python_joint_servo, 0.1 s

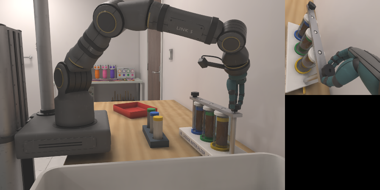R joints 55 43 34 70 15 62 -79, 536 -205 189, 0 0 -100, 75 66 0, 33, tips 12 15 105, 20 61 105, 6 61 105. Torso joints 582. Base. Camera 144 -812 328, 18 97 -16, 98 -19 0
arm.servo_j([0.967, 0.753, 0.585, 1.215, 0.255, 1.080, -1.383])
arm.gripper.move(0.033)
arm.move_thumb(0.012, 0.015, 0.105)
arm.move_index(0.020, 0.061, 0.105)
arm.move_middle(0.006, 0.061, 0.105)
torso.move(0.582)
base.move(0.000, 0.000, 0.000)

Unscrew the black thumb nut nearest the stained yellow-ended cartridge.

arm.servo_j([0.935, 0.522, 0.483, 1.534, 0.324, 0.687, -0.985])
arm.gripper.move(0.037)
arm.move_thumb(0.013, 0.014, 0.105)
arm.move_index(0.020, 0.063, 0.105)
arm.move_middle(0.006, 0.062, 0.105)
